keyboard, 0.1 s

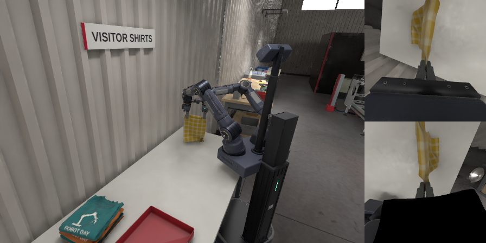R 215 612 1557, 2 99 10, 18 -10 98, 3. L 67 625 1585, 3 99 11, -18 11 -98, 3. Base. Camera 889, 2 39 92, 100 -4 0

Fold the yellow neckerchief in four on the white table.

R> a2 f6 s7 z2 L> a1 f6 s7 x1
